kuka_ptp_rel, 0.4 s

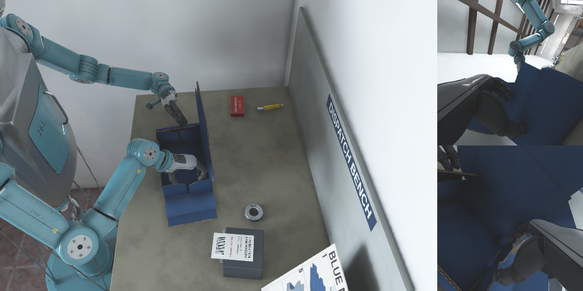R joints 34 22 -46 105 14 -80 41, 490 -101 88, 1 1 -100, 99 15 1, 64, tips 15 7 124, 22 86 125, 4 86 125. L joints 25 27 -26 63 136 -65 -126, 499 134 95, 45 -73 -51, 7 60 -80, 63, tips 15 -9 125, 21 -87 125, 4 -86 126. Torso joints 410. Base. Camera 514 -794 1046, 8 64 -76, 99 -16 -3

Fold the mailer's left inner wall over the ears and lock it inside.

R: PTP_REL {A1 0.00, A2 0.01, A3 0.03, A4 -0.17, A5 0.06, A6 0.15, A7 -0.06}
R: GRIP(69.2)
L: PTP_REL {A1 3.58, A2 5.37, A3 -9.95, A4 10.50, A5 -8.57, A6 12.24, A7 12.34}
L: GRIP(62.9)
L: SET_index({index_x -0.3, index_y -0.4, index_z 1.0})
